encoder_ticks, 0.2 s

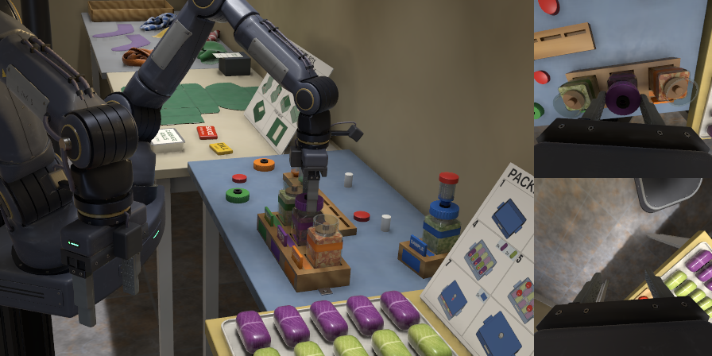R joints 37 7 2 86 -17 75 -19, 353 -502 237, 0 0 -100, 24 97 0, 76. L joints -19 37 -5 90 -19 60 -136, 498 118 132, 0 0 -100, 32 -95 0, 58. Torso joints 502. Base. Camera 727 -1217 742, -22 90 -39, 97 25 3
2464,2133,2068,3026,1854,2906,1837,76,1836,2466,1994,3068,1829,2736,498,58,502,0,0,2048

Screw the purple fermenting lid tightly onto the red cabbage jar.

2464,2133,2068,3026,1854,2906,1837,76,1836,2466,1994,3067,1828,2738,498,74,502,0,0,2048
